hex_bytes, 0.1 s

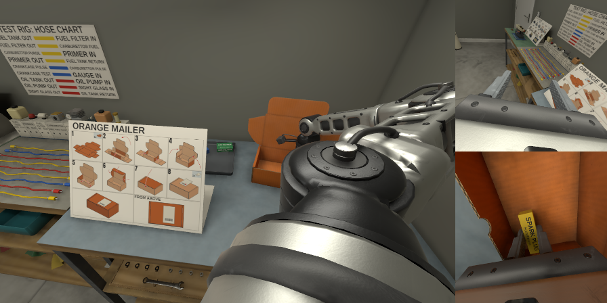R 259 474 506, 0 100 0, 28 0 96, 23. L -423 157 102, -74 34 58, 61 -1 79, 80. Base. Head -62 36. Camera 1369, 0 58 81, 100 0 0

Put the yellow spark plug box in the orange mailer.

7FC7FD824800800800DCA80080080080080080046C800800800800800
